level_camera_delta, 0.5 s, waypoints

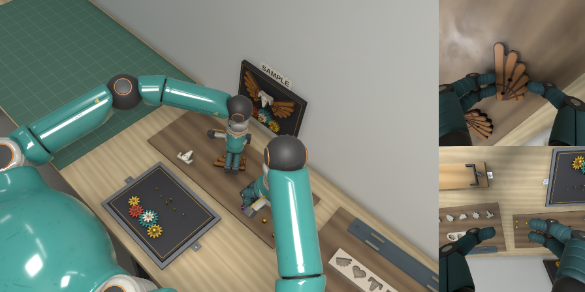R 140 824 441, 0 100 -1, -71 1 71, 50, tips 0 -34 131, 12 33 132, -12 33 132. L 89 1059 767, 1 100 0, 18 0 98, 46, tips 0 32 130, 12 -31 131, -12 -31 131. Base. Camera 1074, 3 79 61, 100 -4 0

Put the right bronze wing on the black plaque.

R500500500501500500501t500500500i500500500m500500500 L492468488500522500485t500495498i500504498m500504498 B500500500
